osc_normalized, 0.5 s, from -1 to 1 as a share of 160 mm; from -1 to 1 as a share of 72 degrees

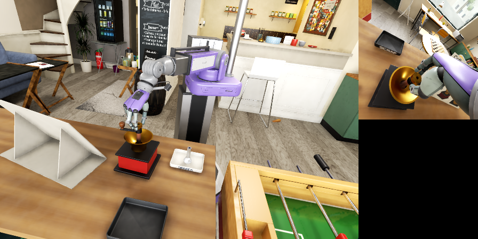R 555 -445 208, 0 2 -100, 78 -62 -1, 37, tips 16 21 122, 23 73 123, 6 73 123, -8 29 73, -17 31 65. Base. Camera 1230 -431 612, -85 19 -48, 16 98 10

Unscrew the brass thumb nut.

[0.000, 0.004, 0.002, -0.005, 0.001, -0.797, 0.24, -0.004, 0.009, 0.000, 0.000, 0.000, 0.000, 0.000, 0.000, 0.000, -0.004, 0.012, 0.031, -0.002, 0.008, 0.038, 0.000, 0.000, 0.000]
